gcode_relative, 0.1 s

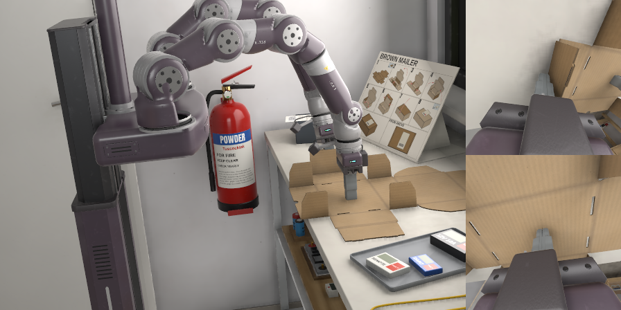R 499 -20 15, 1 0 -100, -1 -100 0, 0. L 495 208 18, 9 -27 -96, 0 -96 27, 0. Base. Camera 160 -1659 676, 2 95 -30, 99 -6 -10

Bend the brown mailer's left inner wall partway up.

T1 G91 G1 X0.0 Y0.0 Z0.0 A0.0 B0.0 C0.0 S5.0
T2 G91 G1 X0.6 Y-0.9 Z2.9 A0.0 B0.0 C0.0 S0.4
